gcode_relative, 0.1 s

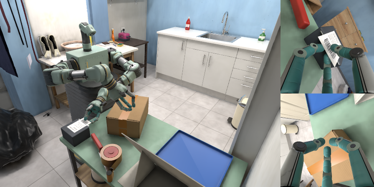R 683 -214 1006, 43 40 -81, -60 -55 -59, 12, tips 0 -14 147, 12 6 146, -12 7 146. L 434 -337 854, 36 -90 -24, 0 -26 97, 17, tips 0 17 146, 14 -8 147, -14 -8 147. Base. Camera 1230 -787 1544, -56 66 -50, 76 65 1

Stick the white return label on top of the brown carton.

T1 G91 G1 X0.0 Y0.0 Z0.0 A0.0 B0.0 C0.0 S12.0
T2 G91 G1 X0.0 Y-0.4 Z0.1 A0.0 B0.0 C0.0 S10.8
T2 M100 (thumb) 0.0 -1.0 -1.5
T2 M100 (index) -3.4 2.1 -1.8
T2 M100 (middle) 3.8 2.5 -1.9
